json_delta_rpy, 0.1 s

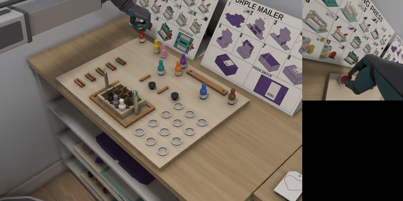R 832 383 83, 0 0 -100, 97 -23 0, 0, tips 22 34 123, 22 59 122, 5 29 74, -9 31 82, -18 33 72. Base. Camera 325 -849 868, 30 68 -67, 91 -42 -3

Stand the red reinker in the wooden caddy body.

{"arm": {"position": {"x": -6.5, "y": -8.6, "z": 9.0}, "rotation": {"roll": 0.0, "pitch": 0.0, "yaw": -2.0}}}
